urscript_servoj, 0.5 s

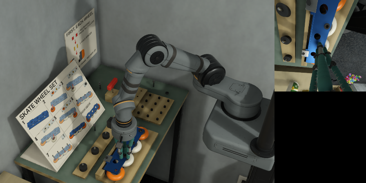R joints 9 -56 50 112 -7 21 76, 452 229 58, 0 -1 -100, -54 -84 1, 17. Torso joints 900. Base. Camera -27 1135 1304, 32 -68 -66, -90 -43 1
servoj([0.1580, -0.9837, 0.8770, 1.9514, -0.1174, 0.3684, 1.3217])
rq_move(221)
set_torso([0.900])
set_base([0.000, 0.000, 0.0000])

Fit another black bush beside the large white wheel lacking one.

servoj([0.1572, -0.9799, 0.8817, 1.9458, -0.1093, 0.3719, 1.3091])
rq_move(191)
